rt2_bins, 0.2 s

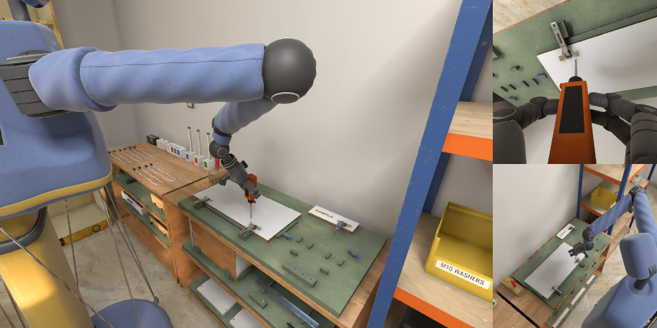R 665 -260 213, 53 -7 -85, 15 99 1, 36, tips 0 -29 158, 15 28 160, -15 31 160. Base. Camera 134 -1008 751, 51 76 -40, 83 -56 -1

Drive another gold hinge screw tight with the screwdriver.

0 128 128 128 128 128 128 219 128 128 128 128 128 128 128 128 128 128 128 128
